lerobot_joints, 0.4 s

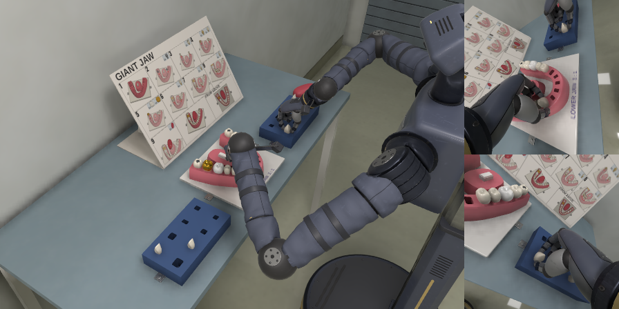R joints 80 41 -96 122 40 -79 86, 492 -107 59, 0 0 -100, 100 3 0, 7, tips 15 31 124, 15 63 125, 7 44 71, -10 40 64, -21 39 57. L joints 39 46 -37 111 68 -74 -9, 507 169 71, 0 0 -100, -59 80 0, 13, tips 15 -28 125, 15 -68 125, 7 -45 62, -10 -43 56, -22 -42 51. Torso joints 659. Base. Camera 14 994 1020, 40 -62 -68, -84 -55 1
{"right_j1.pos": 80.3, "right_j2.pos": 41.1, "right_j3.pos": -95.9, "right_j4.pos": 122.2, "right_j5.pos": 40.2, "right_j6.pos": -79.4, "right_j7.pos": 86.4, "right_grip.pos": 8, "right_thumb_x.pos": 15.1, "right_thumb_y.pos": 31.2, "right_thumb_z.pos": 123.9, "right_index_x.pos": 15.4, "right_index_y.pos": 63.3, "right_index_z.pos": 124.7, "right_middle_x.pos": 6.6, "right_middle_y.pos": 43.6, "right_middle_z.pos": 71.3, "right_ring_x.pos": -10.0, "right_ring_y.pos": 39.9, "right_ring_z.pos": 63.6, "right_little_x.pos": -21.0, "right_little_y.pos": 39.4, "right_little_z.pos": 57.1, "left_j1.pos": 39.0, "left_j2.pos": 45.6, "left_j3.pos": -36.7, "left_j4.pos": 111.0, "left_j5.pos": 67.7, "left_j6.pos": -74.3, "left_j7.pos": -9.5, "left_grip.pos": 14, "left_thumb_x.pos": 14.9, "left_thumb_y.pos": -28.2, "left_thumb_z.pos": 124.7, "left_index_x.pos": 14.9, "left_index_y.pos": -68.1, "left_index_z.pos": 125.5, "left_middle_x.pos": 6.8, "left_middle_y.pos": -44.9, "left_middle_z.pos": 62.4, "left_ring_x.pos": -10.0, "left_ring_y.pos": -42.9, "left_ring_z.pos": 55.9, "left_little_x.pos": -22.0, "left_little_y.pos": -41.9, "left_little_z.pos": 50.6, "t1.pos": 659.3, "forward.pos": 0.0, "left.pos": 0.0, "turn_left.pos": 0.0}

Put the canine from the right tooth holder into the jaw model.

{"right_j1.pos": 80.2, "right_j2.pos": 41.1, "right_j3.pos": -95.9, "right_j4.pos": 122.2, "right_j5.pos": 40.1, "right_j6.pos": -79.4, "right_j7.pos": 86.4, "right_grip.pos": 0, "right_thumb_x.pos": 16.1, "right_thumb_y.pos": 44.5, "right_thumb_z.pos": 120.2, "right_index_x.pos": 17.5, "right_index_y.pos": 51.7, "right_index_z.pos": 121.1, "right_middle_x.pos": 6.5, "right_middle_y.pos": 43.7, "right_middle_z.pos": 66.5, "right_ring_x.pos": -9.9, "right_ring_y.pos": 39.8, "right_ring_z.pos": 58.9, "right_little_x.pos": -20.7, "right_little_y.pos": 39.4, "right_little_z.pos": 53.6, "left_j1.pos": 39.2, "left_j2.pos": 45.6, "left_j3.pos": -36.6, "left_j4.pos": 111.1, "left_j5.pos": 67.8, "left_j6.pos": -74.5, "left_j7.pos": -9.3, "left_grip.pos": 20, "left_thumb_x.pos": 15.0, "left_thumb_y.pos": -22.4, "left_thumb_z.pos": 124.7, "left_index_x.pos": 14.9, "left_index_y.pos": -70.1, "left_index_z.pos": 125.5, "left_middle_x.pos": 5.8, "left_middle_y.pos": -43.8, "left_middle_z.pos": 72.6, "left_ring_x.pos": -10.0, "left_ring_y.pos": -40.2, "left_ring_z.pos": 64.0, "left_little_x.pos": -21.1, "left_little_y.pos": -40.4, "left_little_z.pos": 56.4, "t1.pos": 659.4, "forward.pos": -0.1, "left.pos": 0.0, "turn_left.pos": 0.0}
